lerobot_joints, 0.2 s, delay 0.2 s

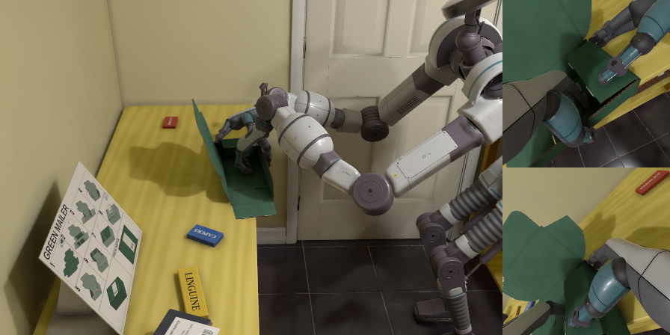R joints 59 20 -10 89 59 -57 58, 885 -128 876, 16 94 -31, 93 -25 -28, 116, tips 22 -8 153, 30 129 154, 6 127 154. L joints 83 14 -47 87 35 -97 46, 801 -29 831, -29 -5 -96, -96 3 29, 46, tips 21 -25 153, 30 -92 154, 6 -91 154. Torso joints 391. Base. Camera 834 1729 1902, 0 -85 -52, -100 1 -1
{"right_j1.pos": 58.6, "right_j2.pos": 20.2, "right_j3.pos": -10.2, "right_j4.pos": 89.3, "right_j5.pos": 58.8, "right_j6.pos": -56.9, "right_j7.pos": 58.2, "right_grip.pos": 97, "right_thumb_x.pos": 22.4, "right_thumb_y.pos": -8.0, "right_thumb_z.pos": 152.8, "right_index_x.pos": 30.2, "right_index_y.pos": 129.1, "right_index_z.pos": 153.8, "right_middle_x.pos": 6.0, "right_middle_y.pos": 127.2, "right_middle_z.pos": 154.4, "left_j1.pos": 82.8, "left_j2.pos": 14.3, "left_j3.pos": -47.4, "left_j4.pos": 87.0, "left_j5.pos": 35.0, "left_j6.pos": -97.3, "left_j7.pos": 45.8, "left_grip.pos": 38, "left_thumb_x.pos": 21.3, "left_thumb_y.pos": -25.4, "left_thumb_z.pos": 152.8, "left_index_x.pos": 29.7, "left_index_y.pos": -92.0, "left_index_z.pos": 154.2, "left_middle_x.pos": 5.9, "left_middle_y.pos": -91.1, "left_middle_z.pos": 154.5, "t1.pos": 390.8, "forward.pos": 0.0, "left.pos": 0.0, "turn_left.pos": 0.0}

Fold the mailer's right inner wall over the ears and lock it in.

{"right_j1.pos": 58.2, "right_j2.pos": 19.9, "right_j3.pos": -10.5, "right_j4.pos": 89.2, "right_j5.pos": 57.8, "right_j6.pos": -55.5, "right_j7.pos": 57.3, "right_grip.pos": 85, "right_thumb_x.pos": 11.7, "right_thumb_y.pos": -4.5, "right_thumb_z.pos": 152.0, "right_index_x.pos": 29.6, "right_index_y.pos": 128.7, "right_index_z.pos": 153.5, "right_middle_x.pos": 5.9, "right_middle_y.pos": 128.6, "right_middle_z.pos": 154.4, "left_j1.pos": 82.4, "left_j2.pos": 14.1, "left_j3.pos": -47.3, "left_j4.pos": 86.1, "left_j5.pos": 35.7, "left_j6.pos": -96.8, "left_j7.pos": 45.3, "left_grip.pos": 30, "left_thumb_x.pos": 21.9, "left_thumb_y.pos": -31.2, "left_thumb_z.pos": 152.0, "left_index_x.pos": 29.8, "left_index_y.pos": -88.2, "left_index_z.pos": 154.2, "left_middle_x.pos": 5.8, "left_middle_y.pos": -88.2, "left_middle_z.pos": 153.7, "t1.pos": 390.2, "forward.pos": -0.1, "left.pos": 0.0, "turn_left.pos": 0.0}
